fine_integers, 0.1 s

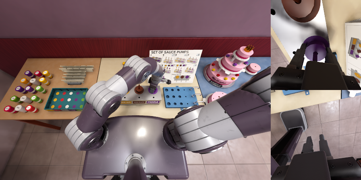R 139 -414 317, 0 0 -100, 0 -100 0, 21. L 416 -141 131, -1 0 -100, 91 -42 -1, 53. Base. Head 0 62. Camera 6 -3 881, 47 0 -88, 0 -100 0
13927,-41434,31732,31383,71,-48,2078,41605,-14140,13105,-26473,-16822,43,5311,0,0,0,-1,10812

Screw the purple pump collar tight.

13918,-41415,31738,31371,71,-41,2078,41499,-14135,13112,-29821,-9893,108,4499,-2,3,1,5,10812
